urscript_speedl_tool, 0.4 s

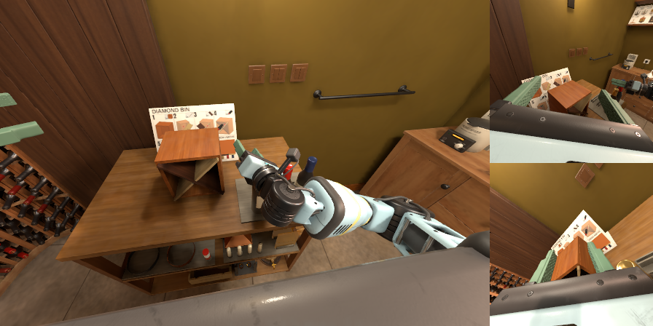R 6 299 383, -34 6 94, 75 62 23, 60. L -401 132 268, 56 11 82, 80 18 -57, 110. Base. Camera 616, 0 68 73, 100 0 0

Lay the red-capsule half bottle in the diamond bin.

speedl(in_tool([0.115, 0.083, 0.008, -0.37, -0.27, 1.03]), a=5) # right
rq_move(115) # right
speedl(in_tool([0.000, 0.000, 0.000, 0.00, 0.00, 0.00]), a=5) # left
rq_move(0) # left
set_base([0.000, 0.000, 0.000])
